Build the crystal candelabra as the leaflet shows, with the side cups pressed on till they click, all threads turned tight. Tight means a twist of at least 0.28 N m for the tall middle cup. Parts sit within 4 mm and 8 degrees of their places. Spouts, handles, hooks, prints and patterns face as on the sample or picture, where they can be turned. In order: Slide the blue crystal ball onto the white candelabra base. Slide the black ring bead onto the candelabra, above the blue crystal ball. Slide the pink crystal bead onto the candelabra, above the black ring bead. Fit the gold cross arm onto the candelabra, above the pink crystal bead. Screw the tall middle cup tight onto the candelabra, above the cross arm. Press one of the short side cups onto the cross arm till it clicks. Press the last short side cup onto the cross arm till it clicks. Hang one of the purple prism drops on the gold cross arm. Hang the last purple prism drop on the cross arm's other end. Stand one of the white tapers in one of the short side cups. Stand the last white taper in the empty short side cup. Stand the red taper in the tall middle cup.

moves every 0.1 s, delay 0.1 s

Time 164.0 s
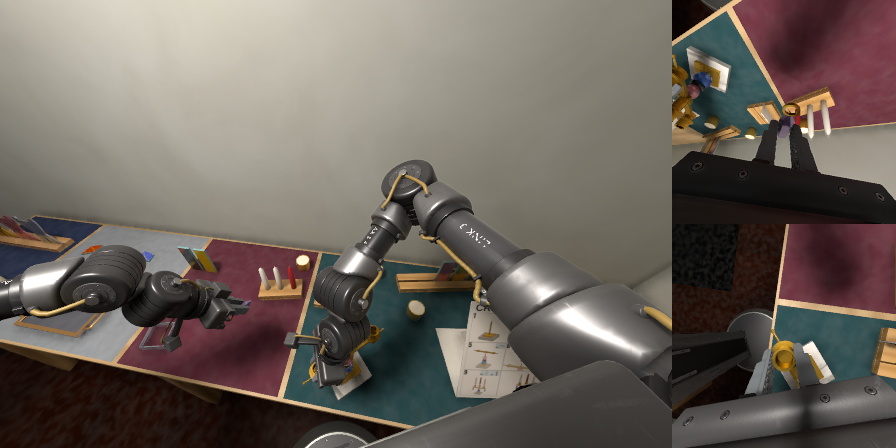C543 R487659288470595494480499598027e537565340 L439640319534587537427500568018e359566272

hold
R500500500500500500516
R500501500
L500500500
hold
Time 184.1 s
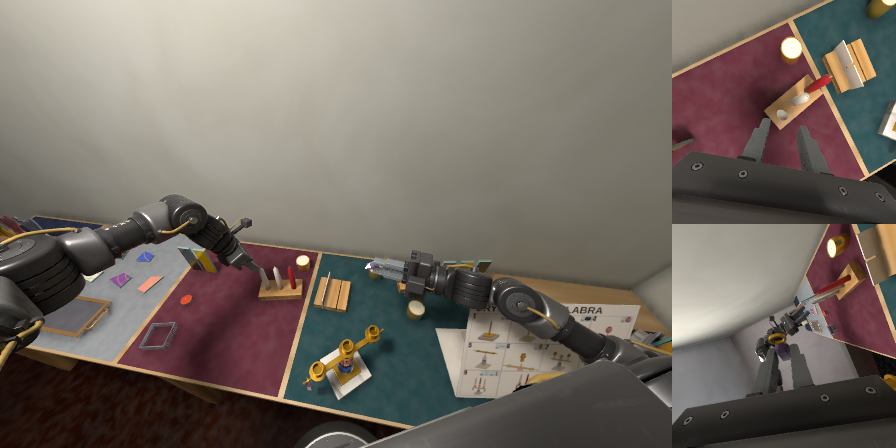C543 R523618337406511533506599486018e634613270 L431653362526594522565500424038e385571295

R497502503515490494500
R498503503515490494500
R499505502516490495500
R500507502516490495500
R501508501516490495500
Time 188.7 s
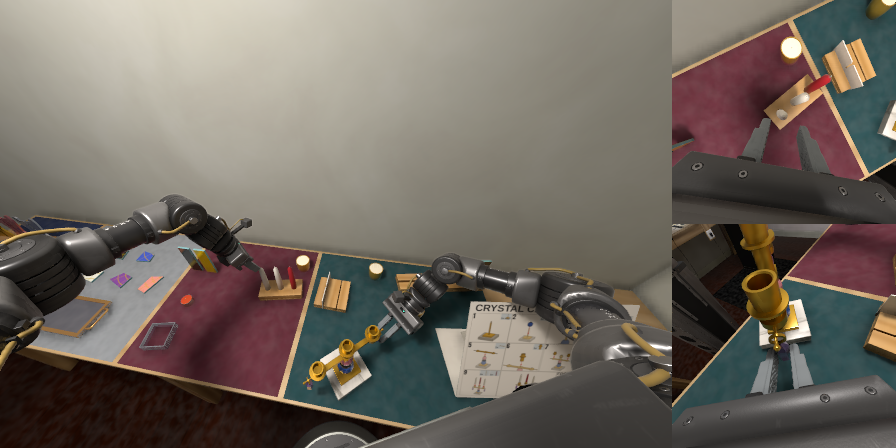C543 R530678314433562460448499585018e618606305 L431653363526594522565500424038e385571295

R500501501500500500520
hold
hold
hold
hold
hold
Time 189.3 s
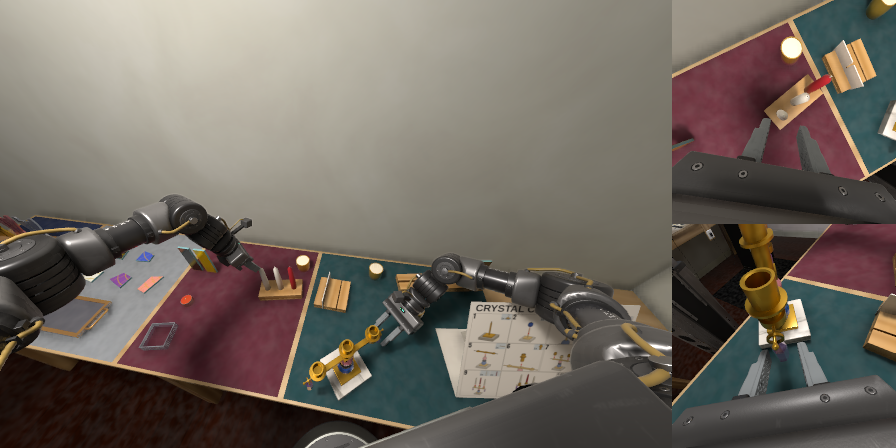C543 R530678314433562460448499585038e618606305 L431653362526594522565500424038e385571295

hold
hold
hold
L500502501
L502513503
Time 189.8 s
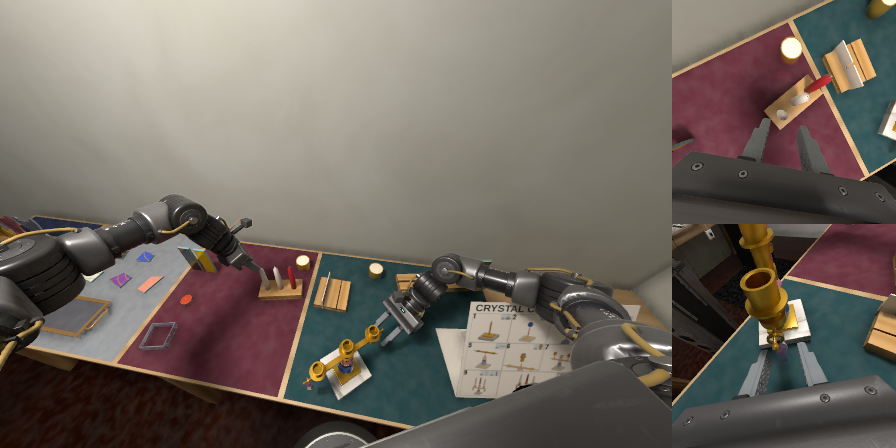C543 R530678314433562460448499585038e618606305 L431654363526594522565500424038e385571295

L504525505
L506534505
L506537505
L505534504
L503527503
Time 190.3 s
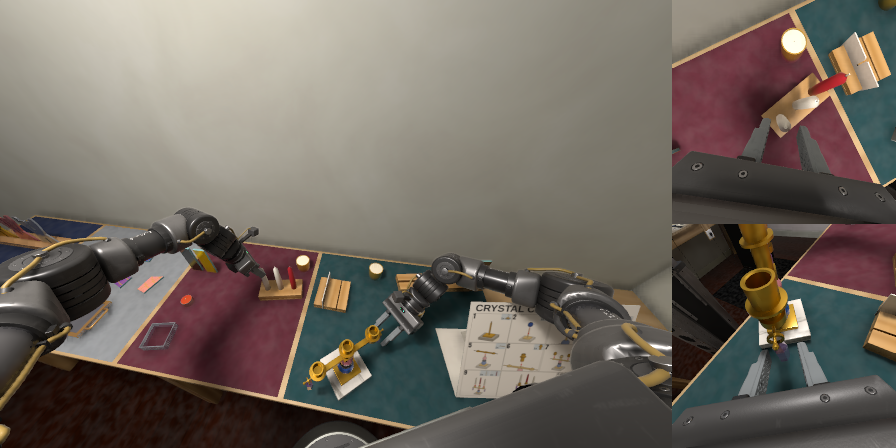C543 R530678314433562460448499585038e618606305 L433669365526594522565500424038e393581297

L502521502
R500500499 L502518501
L501510501
hold
hold
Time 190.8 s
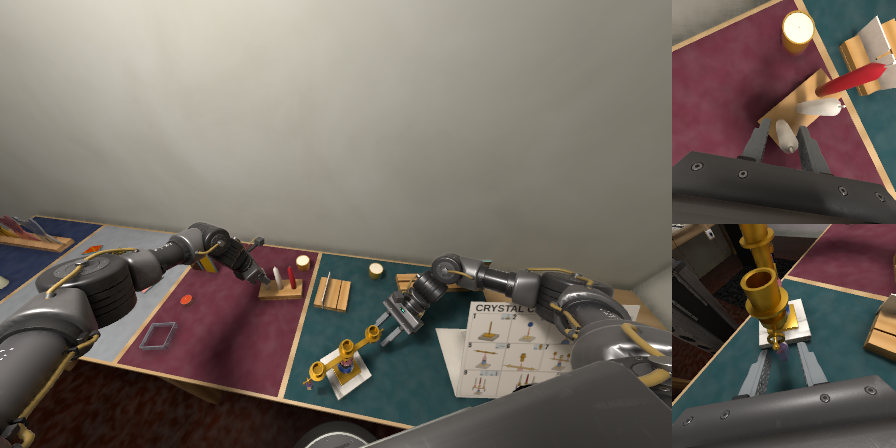C543 R530678314433562460448499585038e618606305 L434678366526594522565500424038e398585298

hold
hold
L500499500500500500493
hold
L500500500500500500493
L500500500500500500493
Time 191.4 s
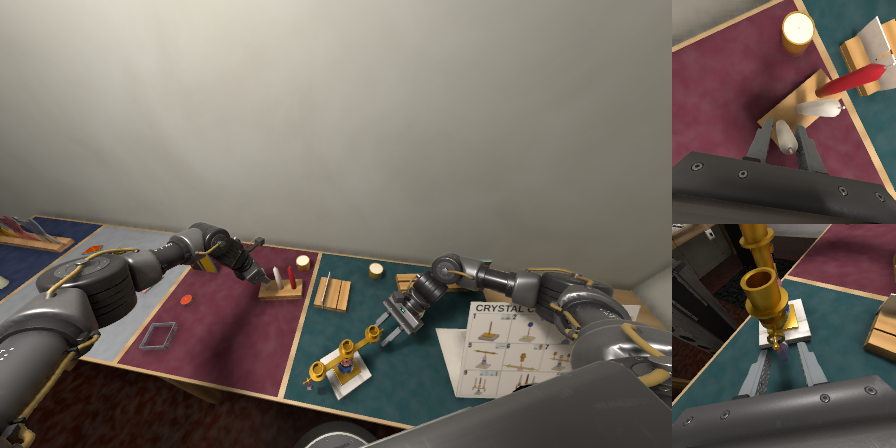C543 R530678314433562460448499585038e618606305 L434677366526594522565500424028e397585298

L500500500500500500493
L500500500500500500493
L500500500500500500493
hold
hold
L500500500500500500493
L500500500500500500504
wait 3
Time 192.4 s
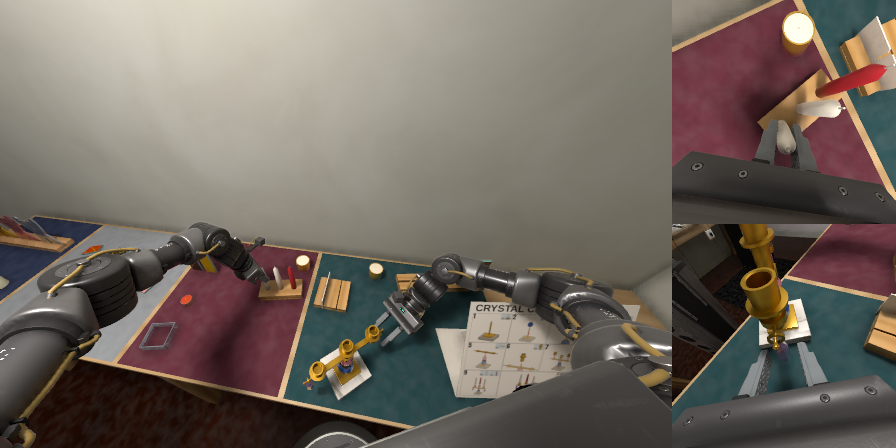C543 R530678314433562460448499585038e618606305 L434678366526594522565500424018e398585298

hold
R510495507500501500500 L500487500
R520489515499502499500 L500475499
R521482521499507498500 L502469495500501500500
R515479524498512496500 L505469489500503500500
R511478524498516495500 L513471476500507500500
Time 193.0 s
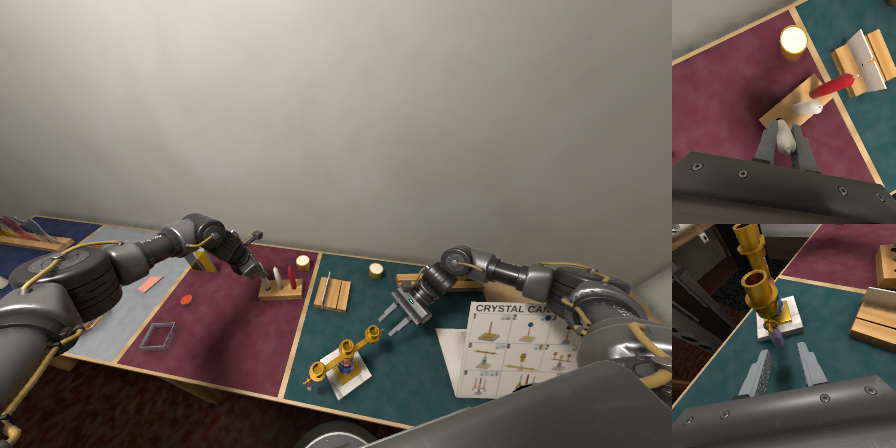C543 R538670324431564467459503591038e623600305 L436664363526594522563501422018e391579297

R508480522498518495500 L519475463500511500500
R508482519497518495500 L524477457500513499500
R509485517497518495500 L527477456499513499500
R510487515497518495500 L530478456499514500500
R510488513498519495500 L532479457499515500500
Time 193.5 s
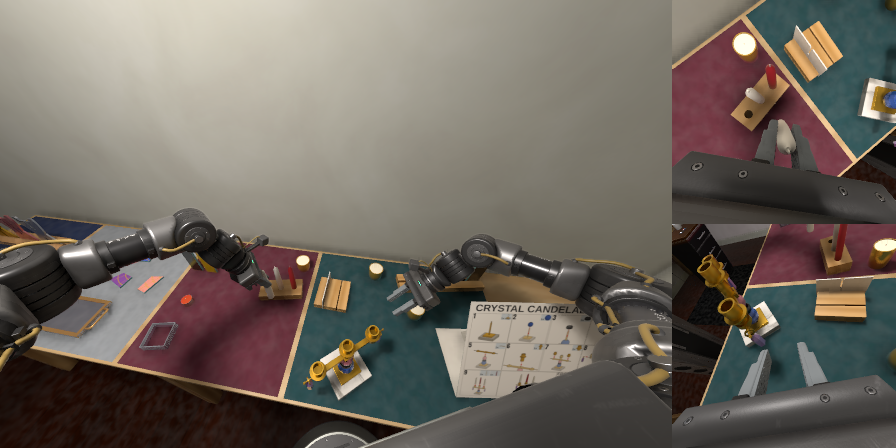C543 R543662334430570487492511599038e631594300 L450652341531594515542501409018e382573293

R510489511498519495500 L532479458499514500500
R511490510497518495500 L533479456499514500500
R511491509497518495500 L532480457499514500500
R510492509498518495500 L532481457499514500500
R510493508498518496500 L533482456499514500500e516487512
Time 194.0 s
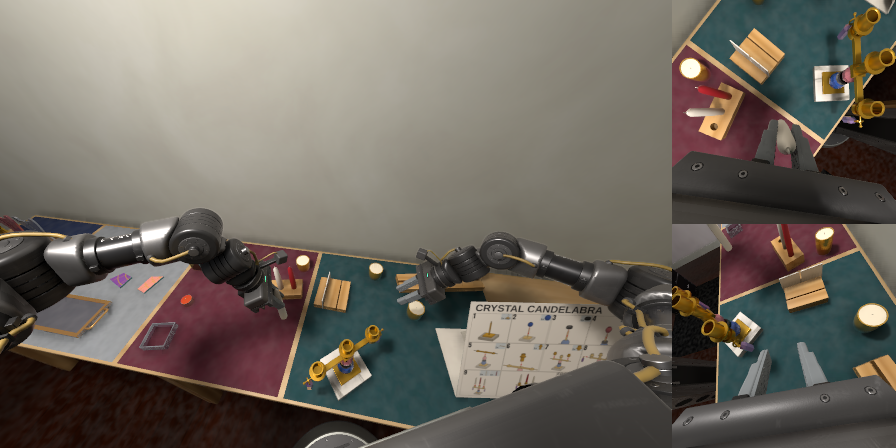C543 R548657338435576505524514596038e638588295 L465642320533594508521501402018e385568296

R511493507497518496500 L532482456500514500500
R511493506497518495500 L532482456499513500500
R511493506498518495500 L532482457499512500500
R511493506498518495500 L532483459499512500500
R511494505497519496500 L530486462500511500500
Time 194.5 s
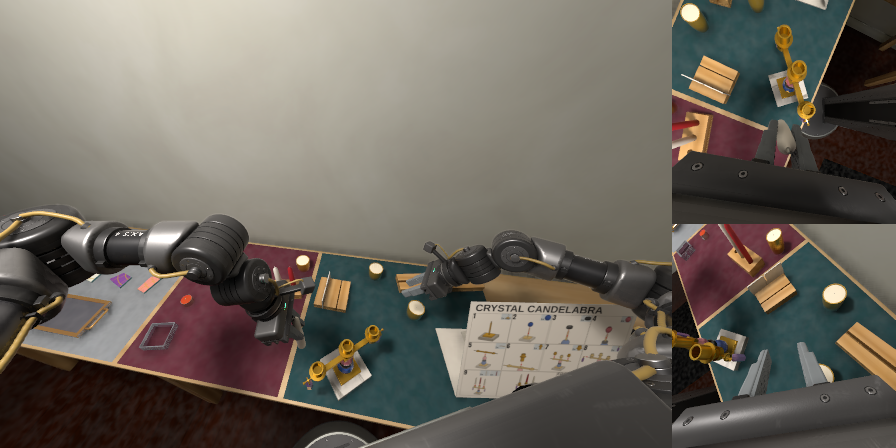C543 R555653342448582523559515580038e641584292 L484632295534594499495500400018e399561304

R511494505497519496500 L523495471500508500500
R511494505497518495500 L515504481500505500500
R510494505497518495500 L507505491
R509495504497518495500
R510494504497518495500
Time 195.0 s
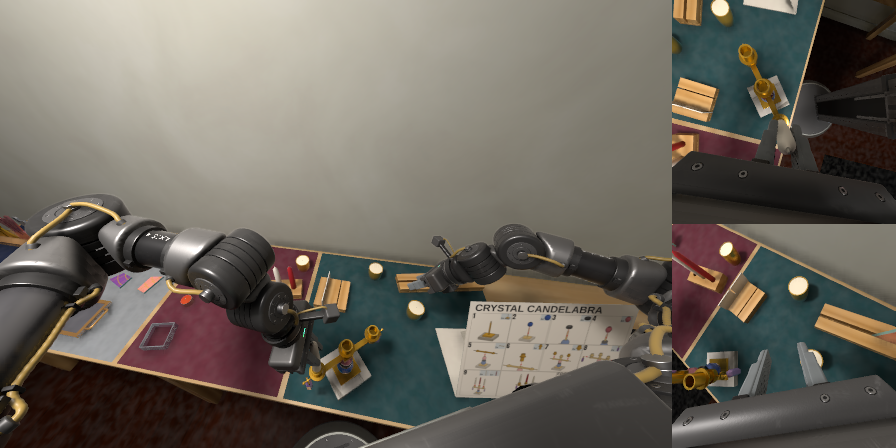C543 R560650344463587533581513557038e640582294 L489632288533594497489501401018e409562307

R511494504497518495500 L499500500
R512495503497518496500
R512495503497519496500
R511495503497518495500e488498520
R511494503497518495500e486492523
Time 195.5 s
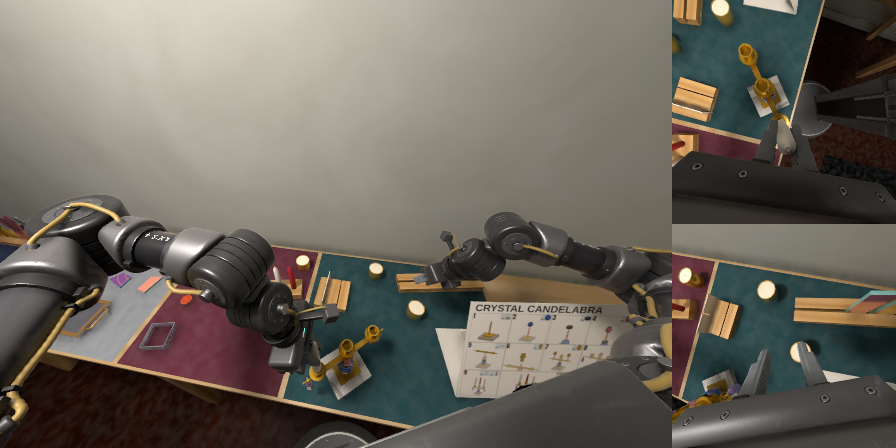C543 R567647346484591538597508523038e636582301 L489632288533594497489501401018e408561307

R511495503497519495500e486489524
R511495502496519495500e486481526
R510496501496517496500e486471526
R511496501497516496500e488468523
R508497501498510497500e490478515
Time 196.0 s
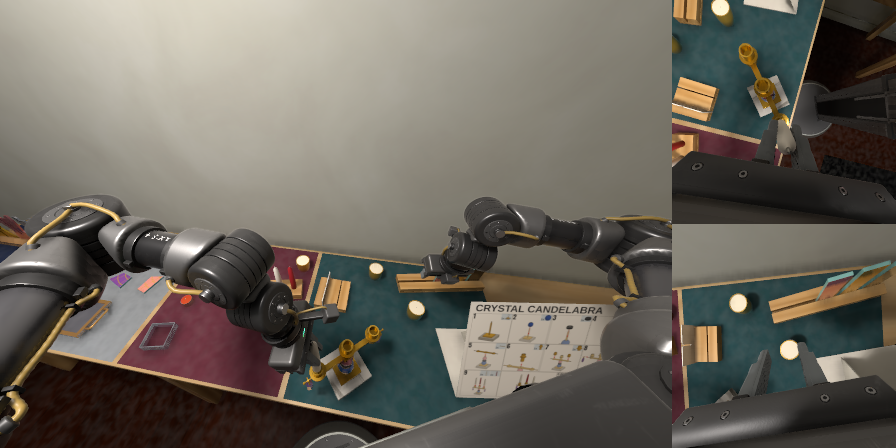C543 R572645347501594535600501494038e629571313 L489632288533594497489501401018e409562307

R503499500499504499500
hold
hold
hold
hold
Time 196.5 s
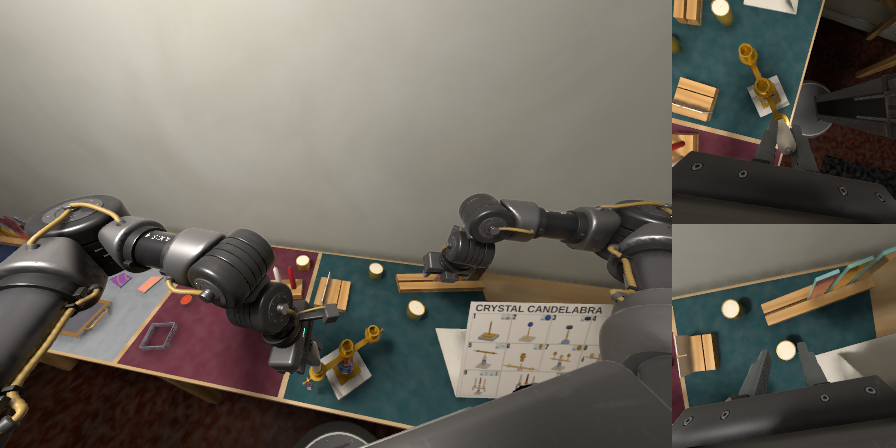C543 R573645348503594534600500490038e628568315 L489632288533594497489501401018e408562307

R499499499
R498499499
hold
R500500500
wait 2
L500504499500500499500
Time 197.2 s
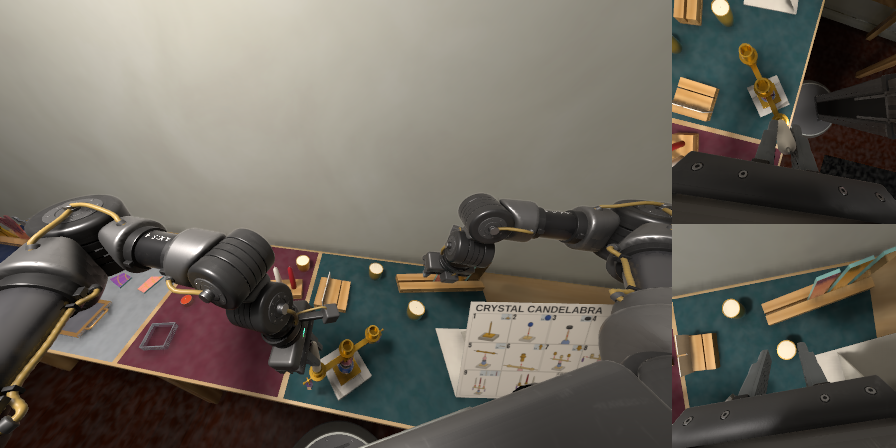C543 R573645347503594534600500490038e628568315 L489632288533594497489501401018e409562307

L500508499501500499500
L499509499
L499508500
L500505500
hold
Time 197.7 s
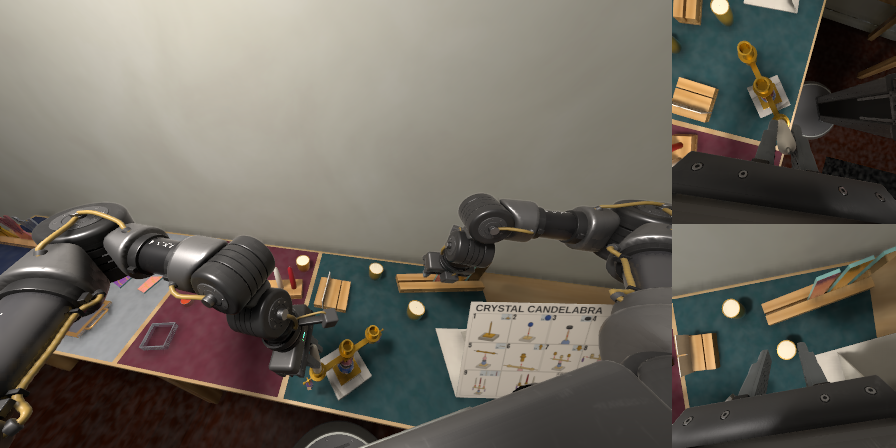C543 R573645347503594534600500490038e628568315 L489636288534594498489502401018e408566307

hold
hold
L500505500
L500510500
L500512499
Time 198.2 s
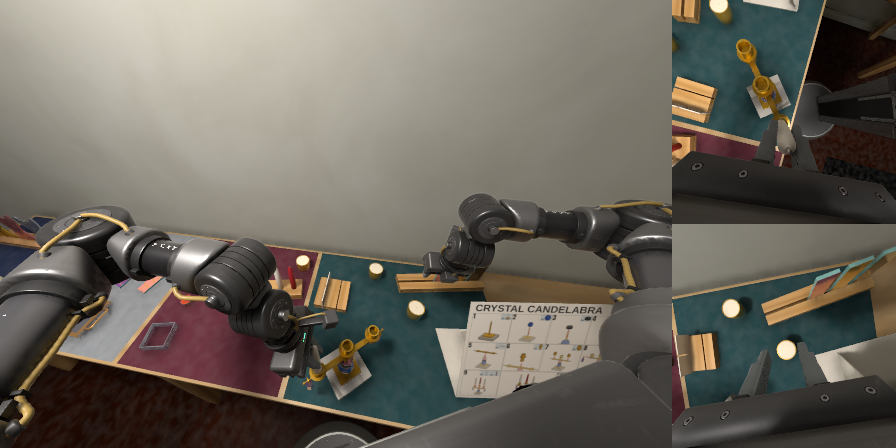C543 R573645347503594534600500490038e628568315 L489639288534594498489502401018e408567307

L500512499
L500512500
L499514500
hold
L500515500
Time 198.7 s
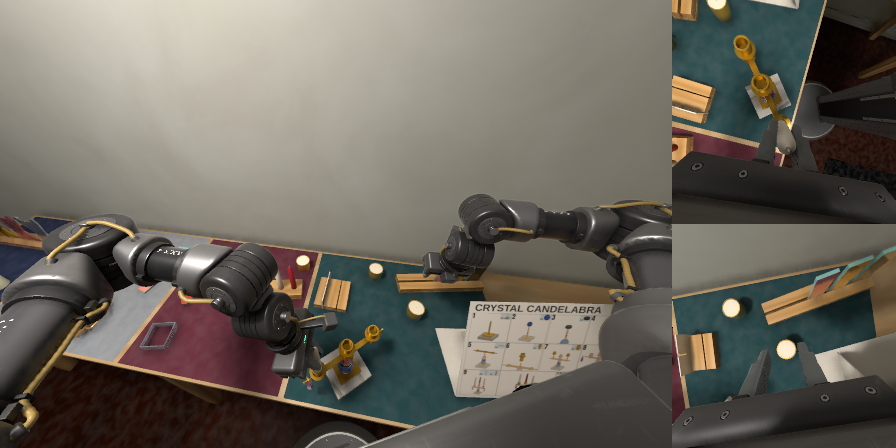C543 R573645348503594534600500490038e628569316 L489640289535594498489502401018e407570307

L500515500
hold
L500514500500500500518
L500510500
L500506500
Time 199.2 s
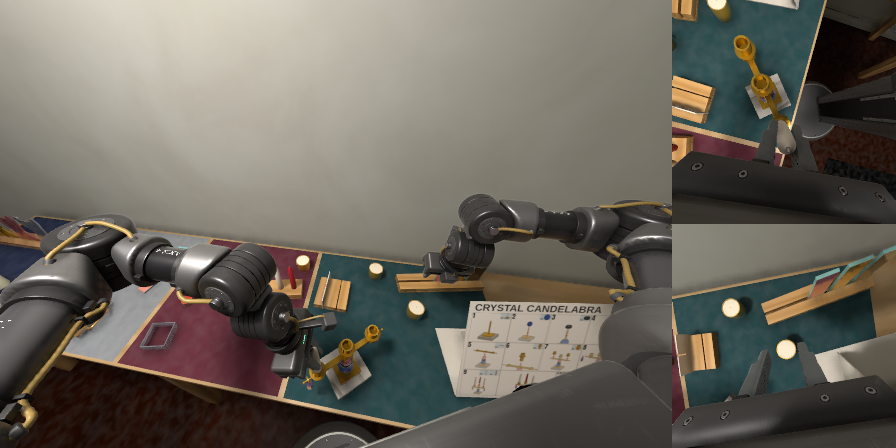C543 R573645348503594534600500490038e628568315 L489641288534594498489501401030e407570306

L502503500500500500500
hold
hold
hold
L499499500
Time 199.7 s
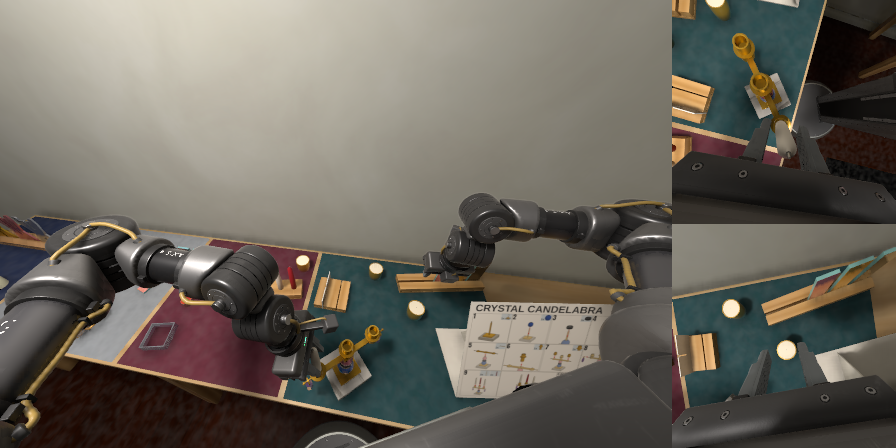C543 R573645348503594534600500490038e628568315 L489641288534594498489502401036e408571306

hold
hold
hold
hold
L498486499
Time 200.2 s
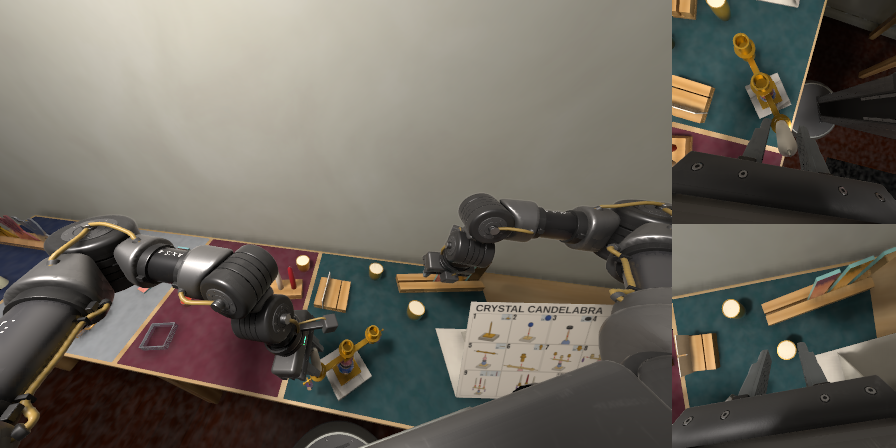C543 R573645347503594534600500490038e628568315 L489641288534594498489501401036e408570306

L496472500
L495465501
L494464501e494462501
L491463503500499500500
L487468508500497498500
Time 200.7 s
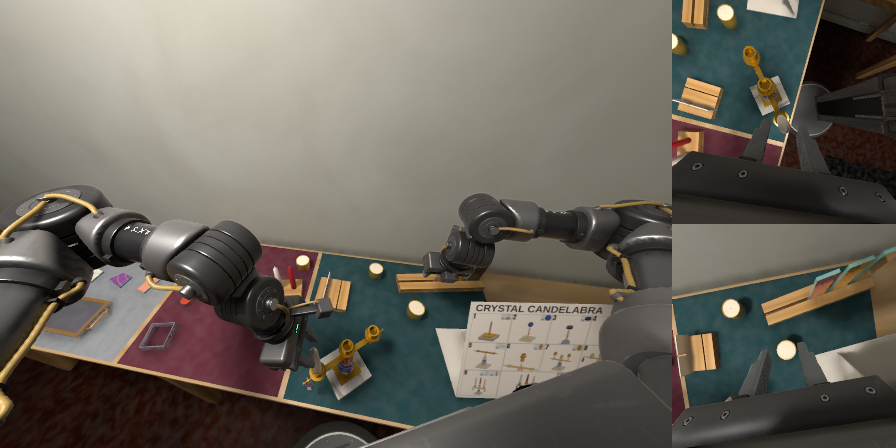C543 R573645347503594534600500490038e628568315 L486623289534594498490502401036e404553306

L478486520500492496500
L470505533501488494500
L467517541501487493500
L467522544501486493500
L470524544502486493500
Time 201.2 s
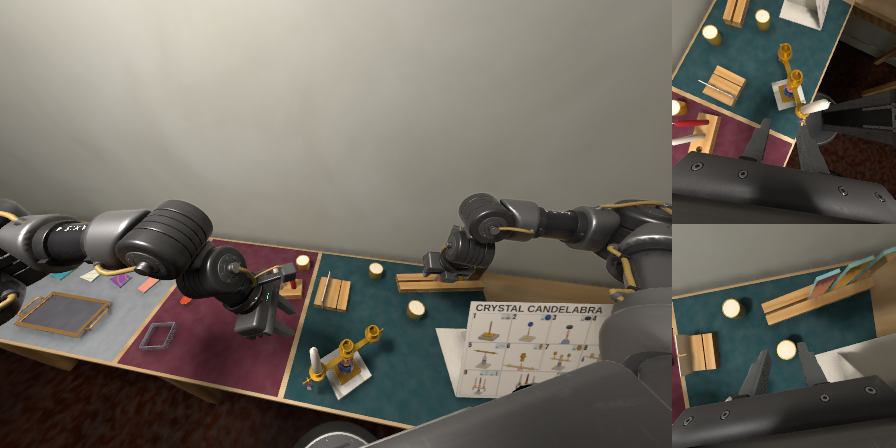C543 R573645347503594534600500490038e629568315 L472625306544590507510503401036e382561295

L474525543502487494500
L475525544502487494500
L475526546502487494500e483521481
L475526547502487494500
L475525547502487494500
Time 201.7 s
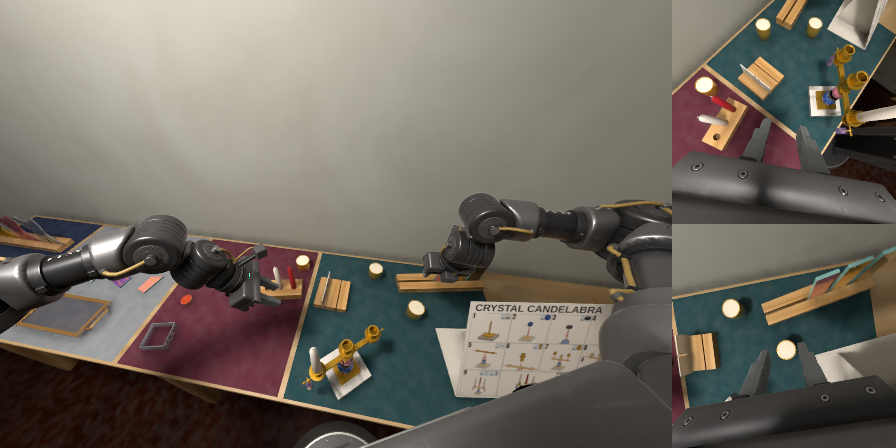C543 R573645347503594534600500490038e628568315 L456640332551583522536503407036e371574284

L476524547502487495500
L477523547502488495500
L479522547502488495500
L479521545502489495500
L482518538502491496500
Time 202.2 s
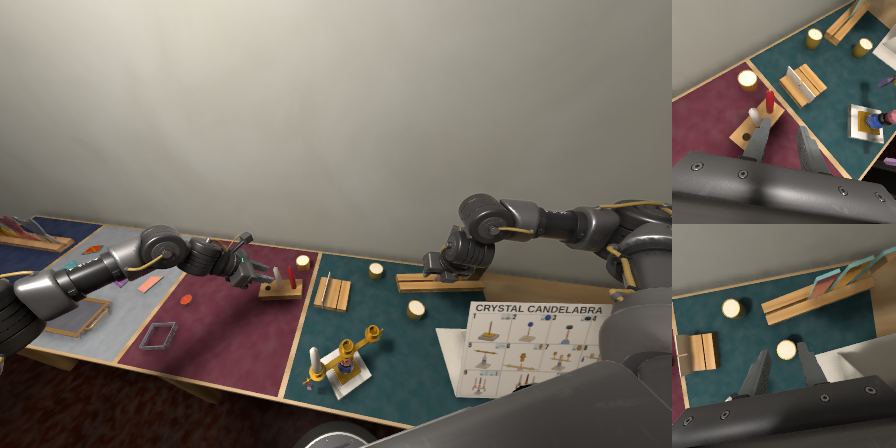C543 R573645347503594534600500490038e628568315 L443652357552578535555501416036e373583282

L487514529501493497500
L494507516
hold
hold
hold
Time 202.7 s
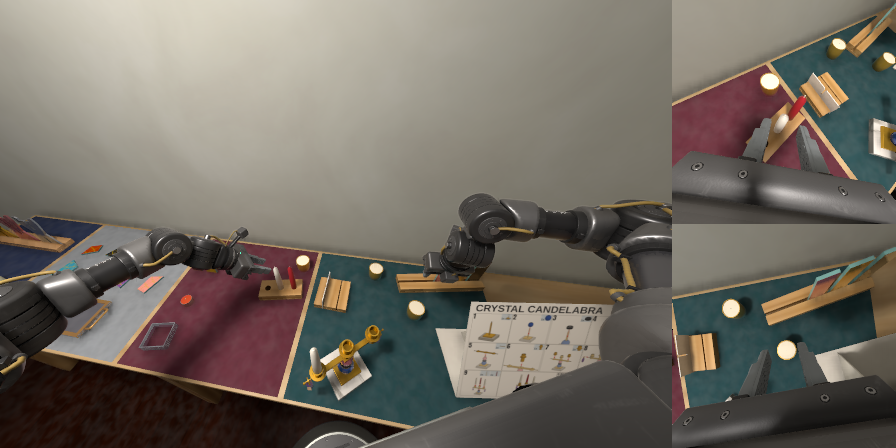C543 R573645347503594534600500490038e628568315 L441655362552577537558500419036e375585284

L504512503
L508524506
L510532507
L511533508
L510530506
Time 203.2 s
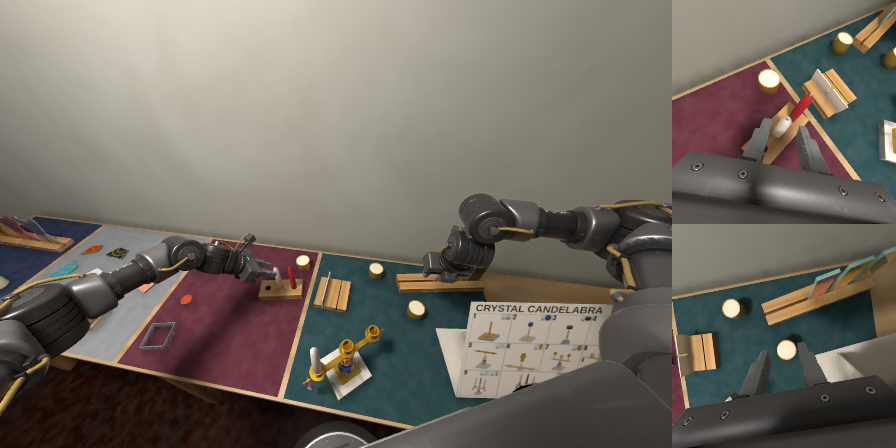C543 R573645347503594534600500490038e628568314 L446669365552577537558500419036e383592287

L508525505
L505520504
L504515503
L502509501
hold
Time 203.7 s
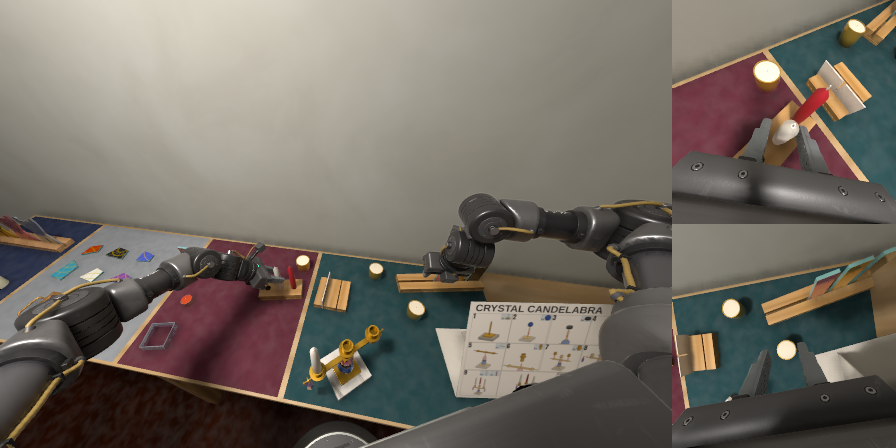C543 R573645347503594534600500490038e628568315 L448677367552577537558500419036e390597289

L500499500
L500499500
L500499500500500499493
L500500500
L500500500500500500493
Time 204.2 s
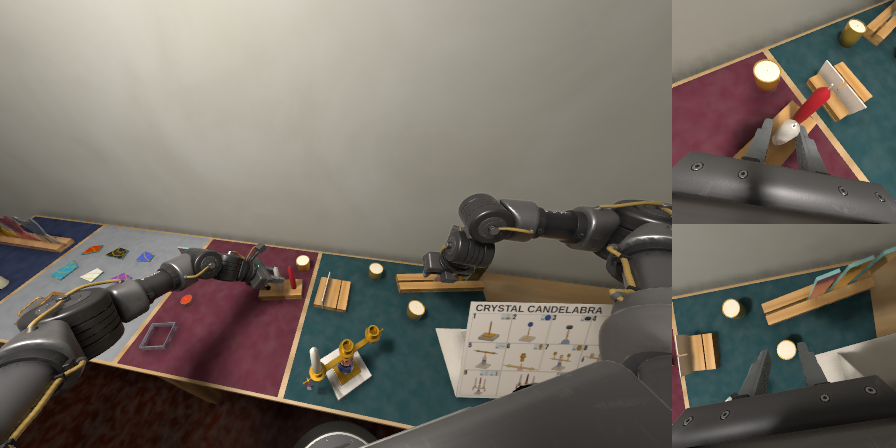C543 R573645347503594534600500490038e628568315 L448677367553576537558500419029e390597289

L500500500500500500493
L500500500500500500493
L500500500500500500493
L500500499500500500493
hold
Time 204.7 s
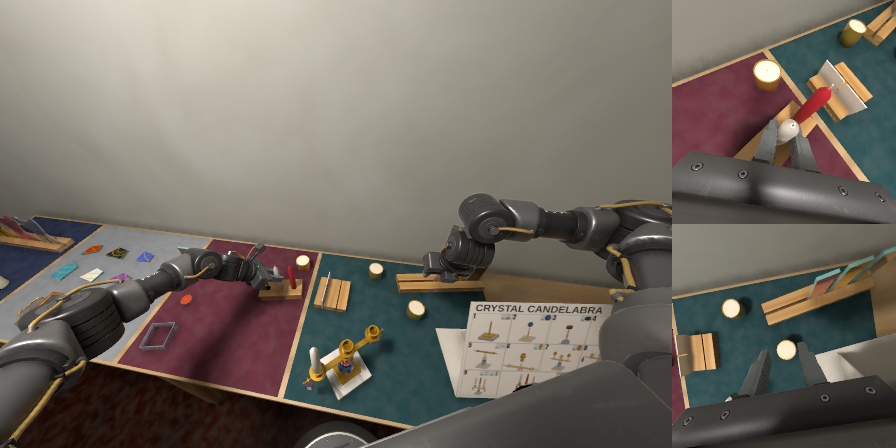C543 R573645347503594534600500490038e628568315 L448677367552576537558500419018e390597289

L500500500500500500493
L500500500500500500504
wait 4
L500487500
L501474499
L504467497
L511468491
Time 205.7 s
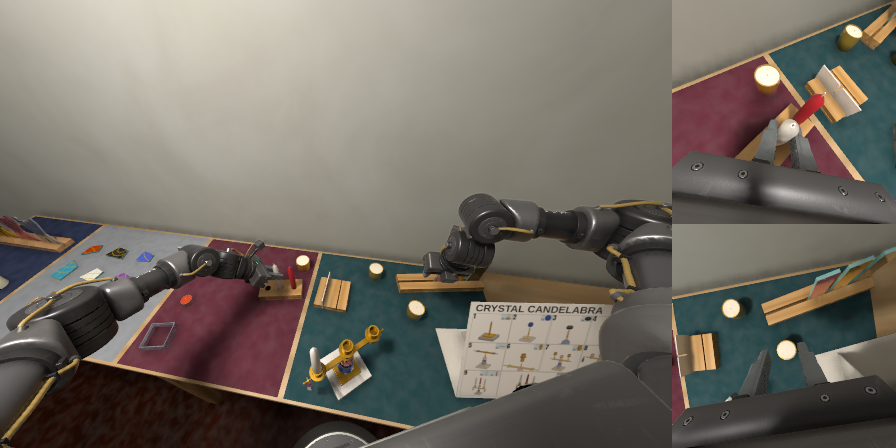C543 R573645347503594534600500490038e628568315 L448670367552577538559500419018e386593288

L522470482500501500500
L534473474500502500500
L540475470500502500500
L542477468500502500500
L542478467500503500500
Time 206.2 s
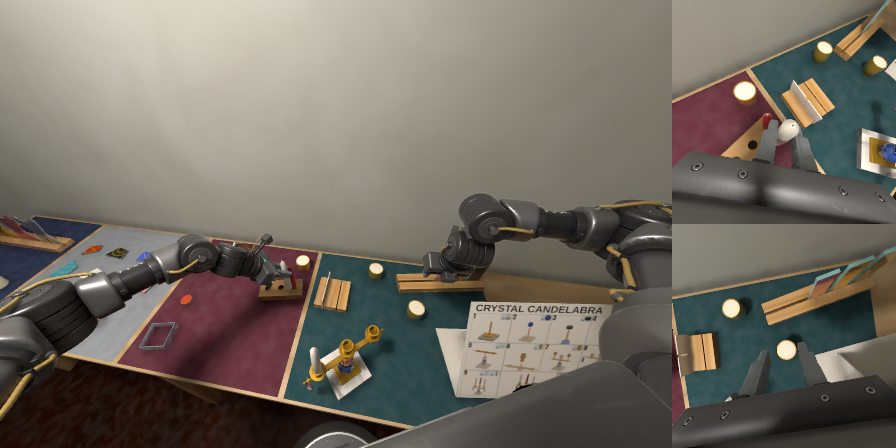C543 R573645347503594534600500490038e628568315 L466654353553577537557501418018e383590288

L541478467500503499500
L541479467499503499500
L543480467
L543480467500502500500
L543481467500503500500
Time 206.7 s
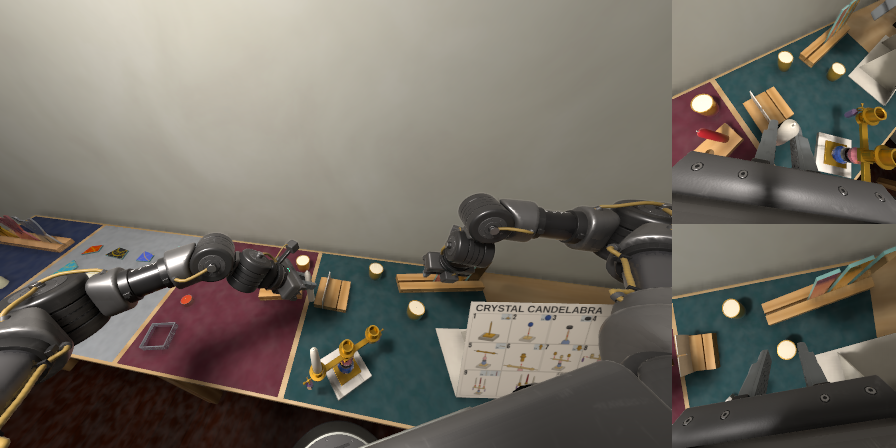C543 R573645347503594534600500490038e628568315 L488643336555576534553500415018e391588293

L544481467500503500500
L543481468500503500500
L544479469500503500500
L544480470500504500500e544480521
L545482473500504500500e548482518
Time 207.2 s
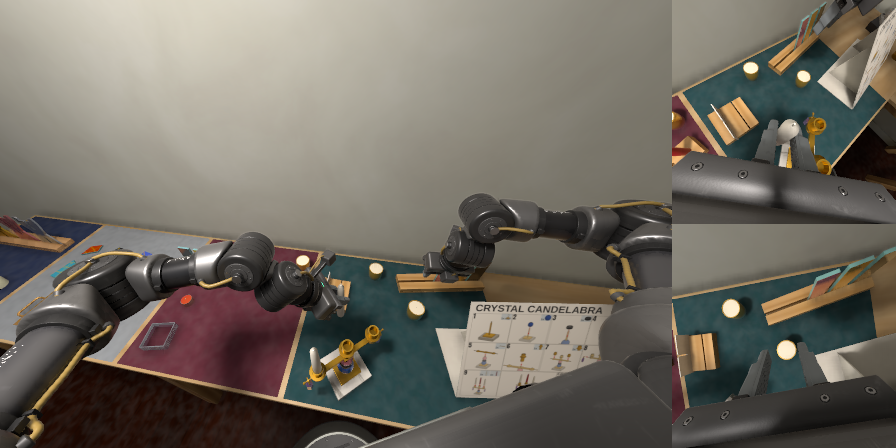C543 R573645347503594534600500490038e628568315 L512632319557576531548500412018e411582304

L543486477499503500500e547485514
L533498484499502500500e535497507
L519509492e520508500
L507509497
L501503499
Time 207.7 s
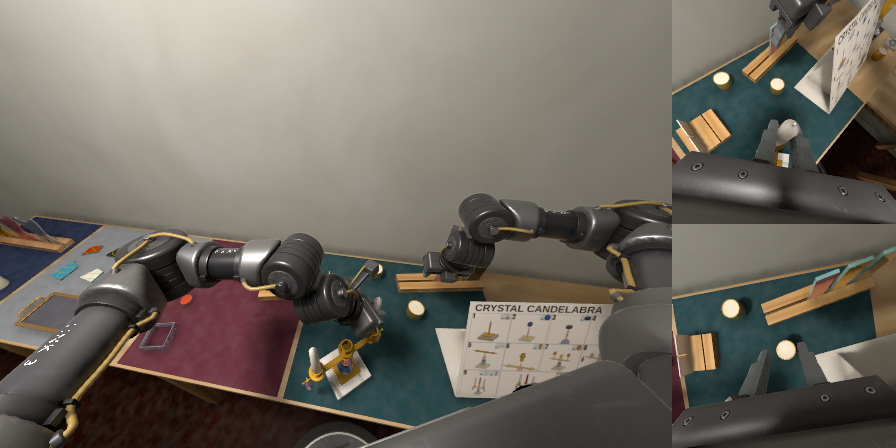C543 R572645347503594534600500490038e627568315 L526632312557577529545500411018e426581307

hold
hold
L501504499501500501500
L500508499502500501500
L500509500
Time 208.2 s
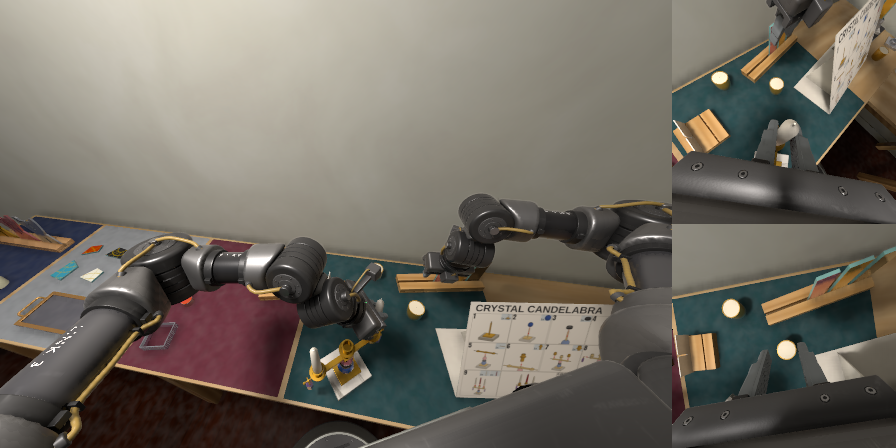C543 R573645347503594534600500490038e628568315 L526634312557576530545501411018e426582307

L499508500
hold
hold
hold
L500506500
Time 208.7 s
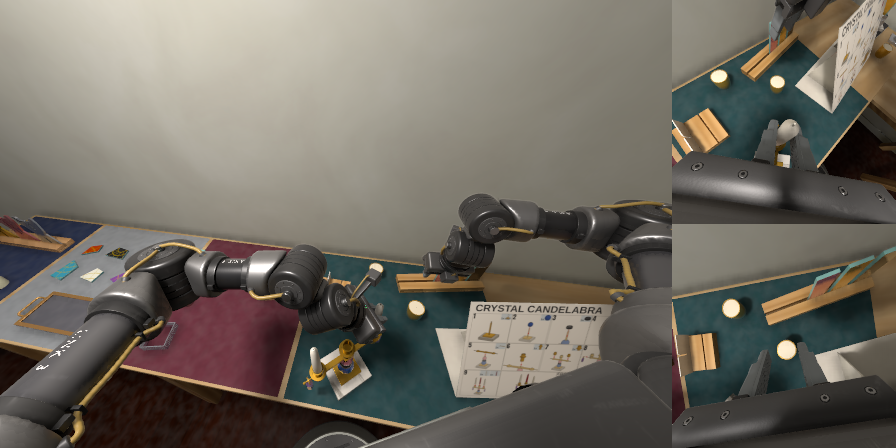C543 R573645347503594534600500490038e628568315 L526636312557576530545501411018e426584306

L500510500
L499512500
L499512501
L500513501
L499513500
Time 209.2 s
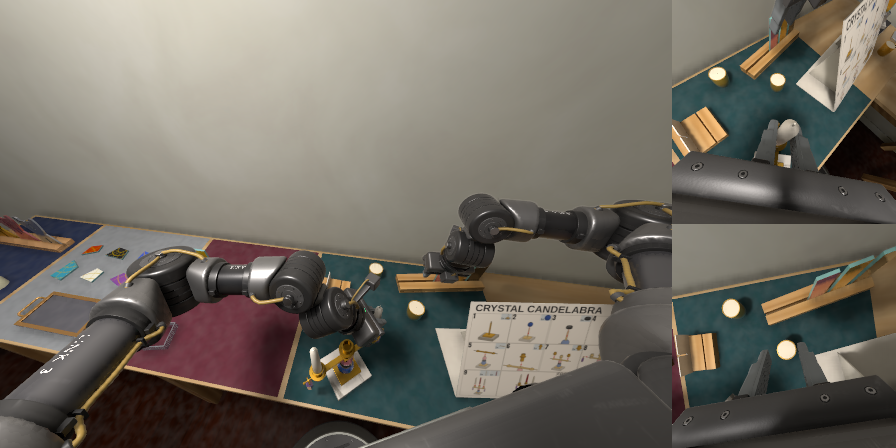C543 R573645347503594534600500490038e628568315 L527640312557576530545501411018e425588305

L499514500
hold
hold
L500510501499501502518
L500505501
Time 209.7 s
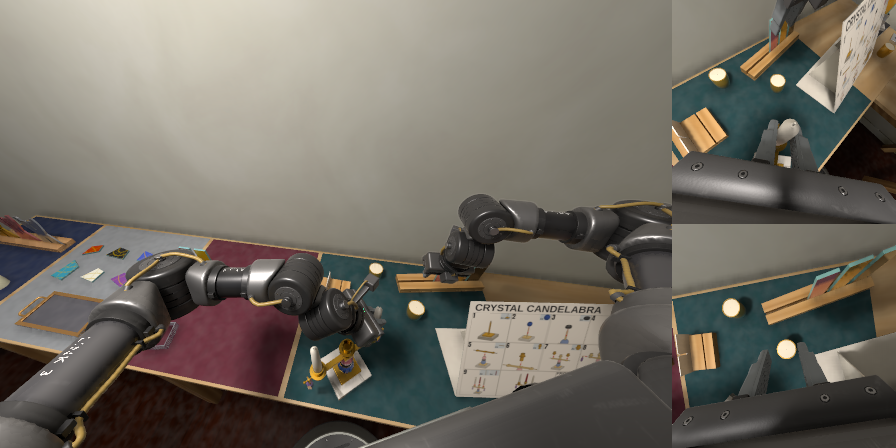C543 R573645348503594534600500490038e628569315 L527640312558575531545502411018e425589305

hold
hold
hold
hold
hold
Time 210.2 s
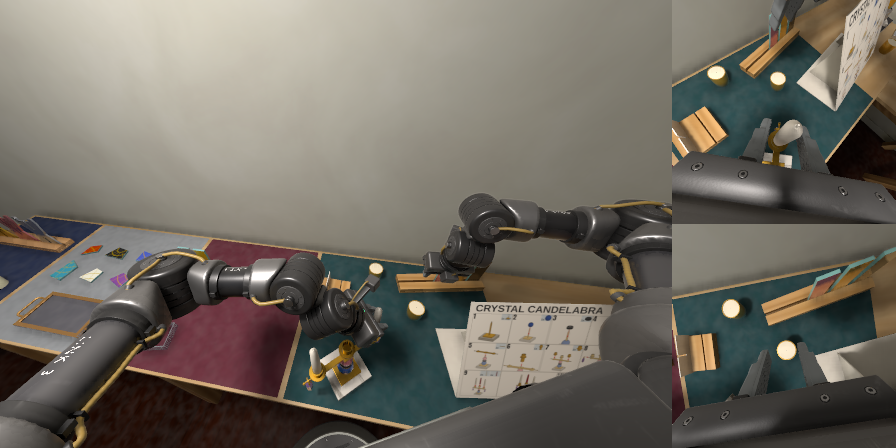C543 R573645347503594534600500490038e628568315 L526641312557576530545502411036e425589305

L500499500
hold
hold
hold
hold
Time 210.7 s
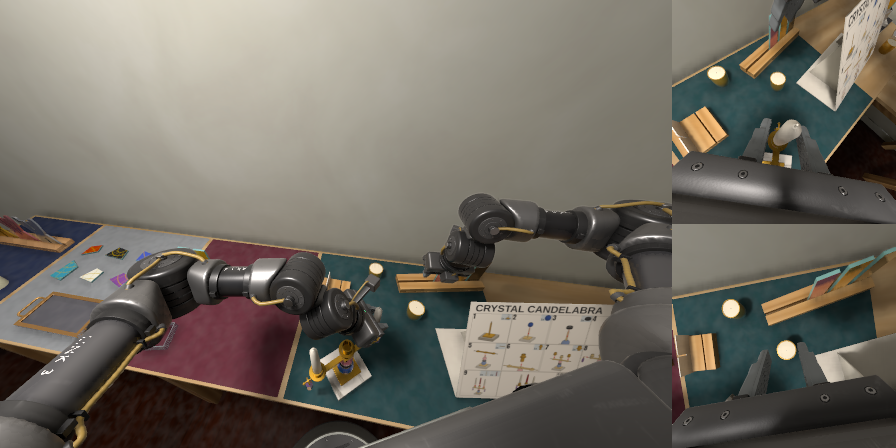C543 R573645347503594534600500490038e628568315 L526640311557576530545502410036e425589305

hold
L496487498
L492474496
L489465495
L487466496500499500500
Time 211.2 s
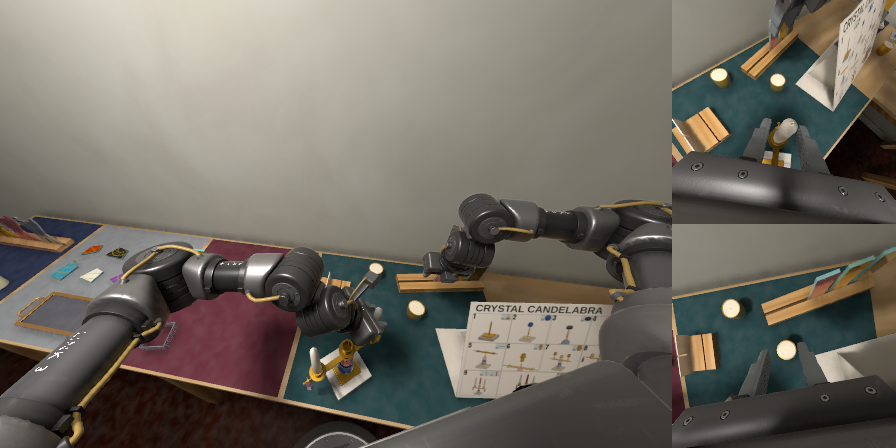C543 R573645347503594534600500490038e628568314 L524633310557576530545502410036e424581307

L479475504499497501500
L469489513497495502500
L461504523496493503500
L456515530495491504500
L455519534495490504500
